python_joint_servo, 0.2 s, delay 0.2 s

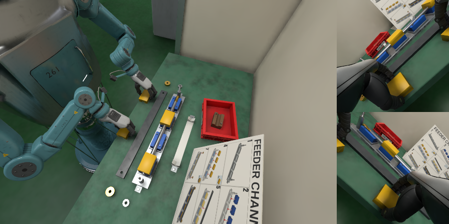R joints 25 18 -60 126 -8 -101 59, 367 -55 19, 0 -1 -100, 100 0 0, 41, tips 15 20 124, 21 75 125, 4 76 125. L joints 19 39 -49 136 3 -90 59, 367 158 21, 0 0 -100, -100 1 0, 41, tips 15 -19 124, 21 -75 125, 4 -75 125. Torso joints 312. Base. Camera 642 -284 634, -18 53 -83, 94 35 3
right.servo_j([0.429, 0.316, -1.043, 2.192, -0.143, -1.761, 1.036])
right.gripper.move(0.041)
right.move_thumb(0.015, 0.020, 0.124)
right.move_index(0.021, 0.075, 0.125)
right.move_middle(0.004, 0.076, 0.125)
left.servo_j([0.327, 0.680, -0.862, 2.367, 0.047, -1.575, 1.034])
left.gripper.move(0.041)
left.move_thumb(0.015, -0.019, 0.124)
left.move_index(0.021, -0.075, 0.125)
left.move_middle(0.004, -0.075, 0.125)
torso.move(0.312)
base.move(0.000, 0.000, 0.000)

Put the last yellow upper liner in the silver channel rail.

right.servo_j([0.574, 0.264, -0.936, 2.101, -0.005, -1.782, 0.956])
right.gripper.move(0.026)
right.move_thumb(0.016, 0.038, 0.120)
right.move_index(0.021, 0.060, 0.122)
right.move_middle(0.004, 0.067, 0.123)
left.servo_j([0.507, 0.623, -0.795, 2.265, 0.212, -1.621, 0.955])
left.gripper.move(0.026)
left.move_thumb(0.016, -0.038, 0.120)
left.move_index(0.021, -0.061, 0.122)
left.move_middle(0.004, -0.068, 0.123)
